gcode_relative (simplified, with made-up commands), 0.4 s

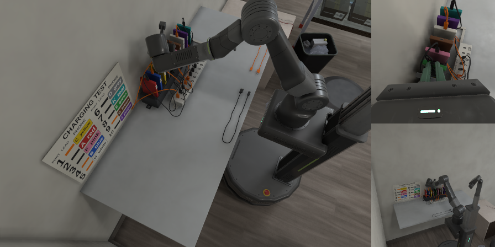R 703 48 193, 24 -57 -79, -92 -39 0, 11. Base. Camera 276 705 991, 20 -41 -89, -90 -44 0

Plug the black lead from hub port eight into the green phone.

G91 G1 X-0.3 Y0.5 Z1.0 A0.0 B0.0 C0.0 S0.0
